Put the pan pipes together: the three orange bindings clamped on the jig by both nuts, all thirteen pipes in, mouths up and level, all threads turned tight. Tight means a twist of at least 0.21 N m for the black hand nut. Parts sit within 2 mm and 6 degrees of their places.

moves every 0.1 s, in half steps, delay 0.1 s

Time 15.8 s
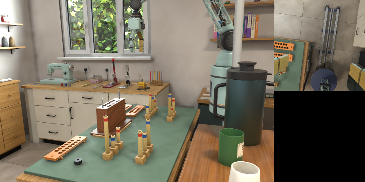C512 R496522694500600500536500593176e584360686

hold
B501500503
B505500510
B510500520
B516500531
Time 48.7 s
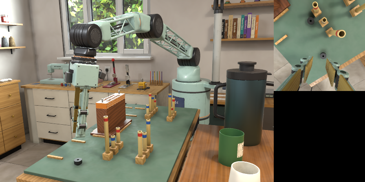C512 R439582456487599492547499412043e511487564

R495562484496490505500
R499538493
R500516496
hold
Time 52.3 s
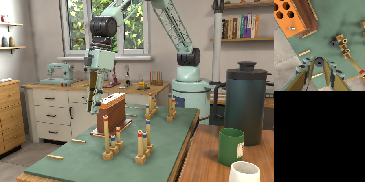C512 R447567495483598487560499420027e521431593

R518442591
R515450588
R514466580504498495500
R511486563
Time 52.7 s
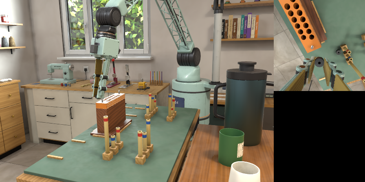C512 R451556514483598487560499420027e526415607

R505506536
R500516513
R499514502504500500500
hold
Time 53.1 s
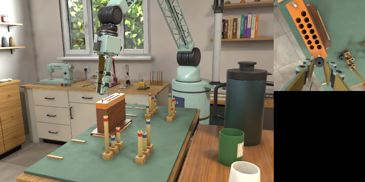C512 R453555523485598488561499421027e527410613

hold
hold
hold
R498510499
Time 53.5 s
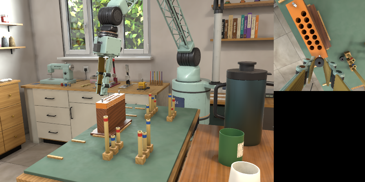C512 R453556523485598489561500421027e527411612

R498522499
R498528499
R500522500
R502520501
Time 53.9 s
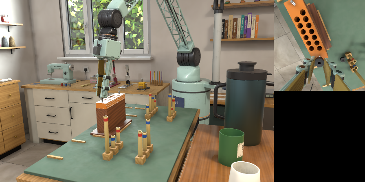C512 R453560522485598489561500421027e525412611

R500522500
hold
R500502500
hold
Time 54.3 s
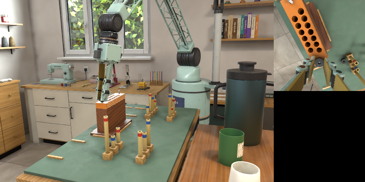C512 R453563523485598489561500421027e525413610

hold
R500500500500500500510
hold
hold
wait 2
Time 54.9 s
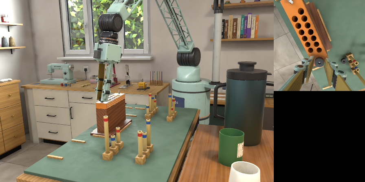C512 R453563523485598489561500421037e525413609

hold
R498500499502500496500
R498500499506500492500
R498500499509500487500
R498502499513500482500
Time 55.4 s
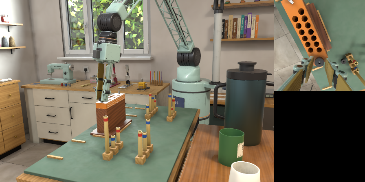C512 R453563522487599490561500421037e524415609

R498500499514500480500
R499502497512500486500
R501500498506500492480
hold
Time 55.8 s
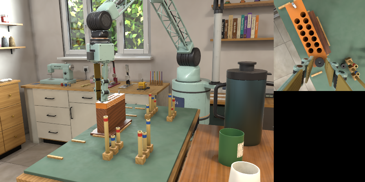C512 R452563522499600499561500421037e518422604

R500502500
hold
hold
hold
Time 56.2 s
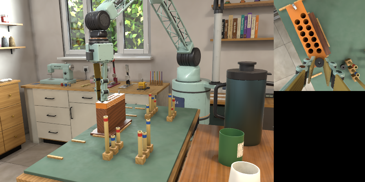C512 R452563522500600500561500421027e517423604

R500502500
R500504500
R500504500500518500500
R500504500500552500500
R500504500500576500500
R500504500500584500500
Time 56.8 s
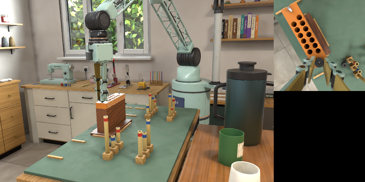C512 R452563522500600500548500412027e517423604

R500504500500586500500
R500504500500586500500
R500504500500586500500
R500504500500584500500
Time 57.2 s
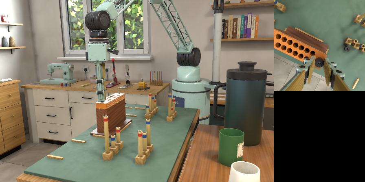C512 R452563522500600500489500401027e517423604

R500504500500584500500
R500504500500586500500
R500504500500586500500
R500504500500586500500
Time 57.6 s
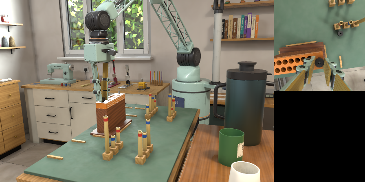C512 R452563522500600500434500425027e517423604

R500504500500584500500
R498504499500584500500
R498504499500586500500
R498504499500586500500
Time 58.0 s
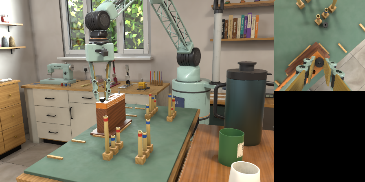C512 R452563522500600500403500475027e517423604

R498504499500586500500
R498504499500586500500
R498504499499586502500
R498504499499584502500
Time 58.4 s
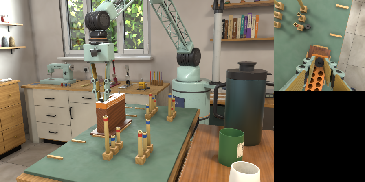C512 R452563522500600500407500536027e517423604

R498504499500584500500
R498504499500586500500
R498504499500586500500
R498504499500586500500
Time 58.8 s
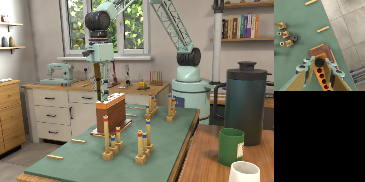C512 R452563522500600500444500583027e517423604

R498504499500586500500
R498504499499586502500
R498504499500584500500
R498504499500584500500
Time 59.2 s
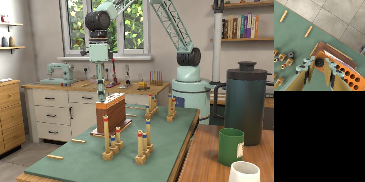C512 R453563522500600500502500600027e517423604

R498502499500586500500
R498502499500586500500
R498502499500584500500
R498502499500584500500
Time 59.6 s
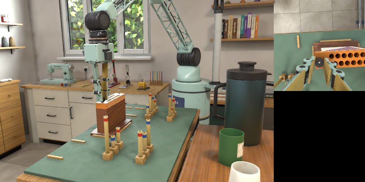C512 R452563522500600500559500581027e517423604

R498502499500584500500
R497502501500586500500
R500502500500586500500
R500502500500584500500
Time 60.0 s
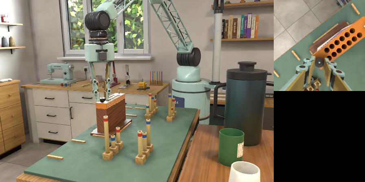C512 R452563522500600500595500533027e517423604

R500502500500584500500
R499502502500582500500
R499502502500560500500
R500502500500528500500
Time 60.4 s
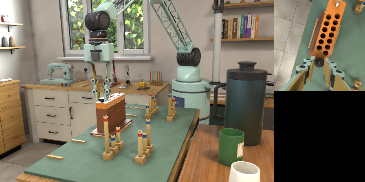C512 R452563522500600500596500473027e517423604

hold
hold
R500502500500498500510
hold
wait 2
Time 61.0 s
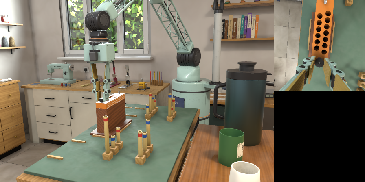C512 R452563522500600500592500461027e517423604

hold
hold
hold
R500500500500476500500
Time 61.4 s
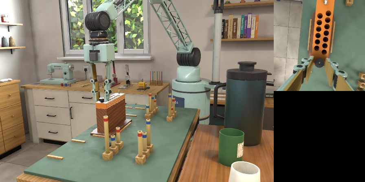C512 R452564522500600500592500461037e517423604

R500500500500442500500
R500500500500420500500
R500500500500416500500
R500500500500416500500
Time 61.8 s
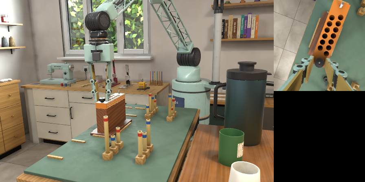C512 R452564522500600500600500494037e517423604

R500500500500416500500
R500500500500414500500
R500500500500414500500
R500500500500416500500
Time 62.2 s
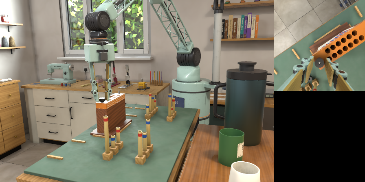C512 R452564522500600500585500553037e517423604

R500500500500416500500
R500500500500416500500
R500500500500416500500
R500500500500416500500
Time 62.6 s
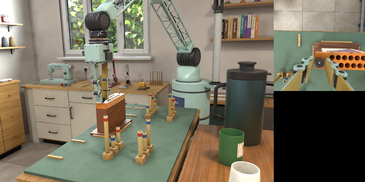C512 R452564522500600500539500592037e517423604

R500500500500416500500
R500500500500416500500
R500500500500416500500
R498500499500416500500
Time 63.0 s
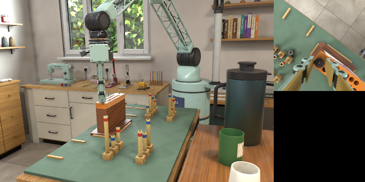C512 R452564522500600500479500598037e517423604

R498500499500416500500
R500500500500416500500
R502500501499416502500
R500500500499416502500
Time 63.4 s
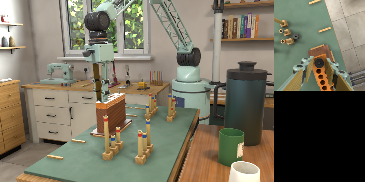C512 R452564522500600500427500568037e517423603

R500500500500416500500
R500500500500414500500
R500500500500416500500
R500498500500416500500
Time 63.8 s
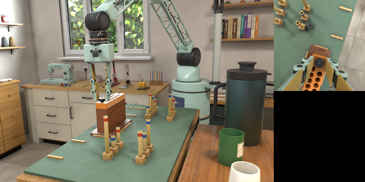C512 R452564522500600500401500513037e517423604

R500500500500416500500
R500500500500416500500
R500500500500416500500
R500500500500416500500
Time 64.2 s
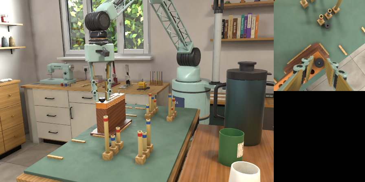C512 R452564522500600500411500454037e517423604

R500502500500416500500
R500500500500432500500
R500500500500456500500
R500500500500480500500
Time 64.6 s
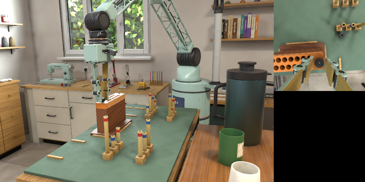C512 R452564522500600500450500413037e517423603

hold
hold
R500500500500500500480
hold
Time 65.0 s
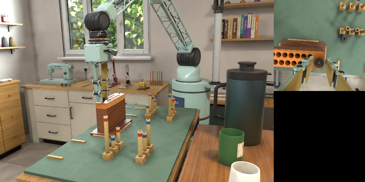C512 R452564522500600500458500409037e517423603

hold
hold
R500500500500502500500
R500500500500524500500
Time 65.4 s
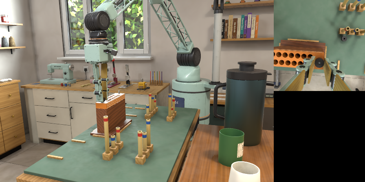C512 R452564522500600500459500409027e517423603

R500500500500556500500
R500500500500578500500
R500500500500584500500
R500500500500584500500
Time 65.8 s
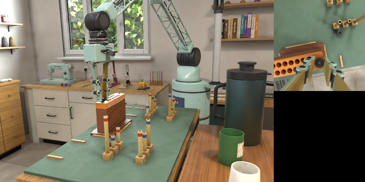C512 R452564522500600500431500428027e517423604

R500500500500584500500
R500500500500584500500
R498500499500582500500
R498500499500582500500
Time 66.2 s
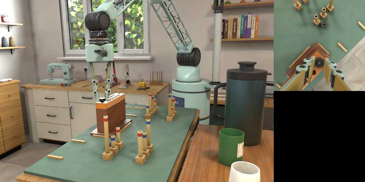C512 R452564522500600500402500480027e517423604

R500500500500584500500
R500500500500584500500
R500500500500584500500
R498500499500582500500
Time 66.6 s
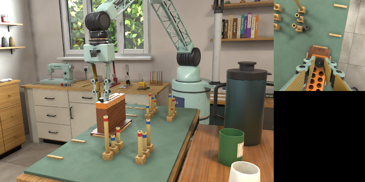C512 R452564522500600500408500539027e517423604

R498500499500584500500
R498500499500584500500
R500500500500584500500
R500500500500582500500
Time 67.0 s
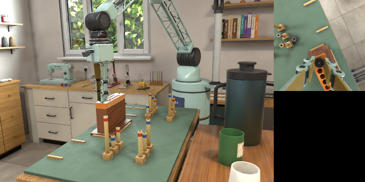C512 R452564522500600500447500585027e517423604

R498500499500582500500
R498498499500584500500
R498498499500584500500
R498498499500584500500
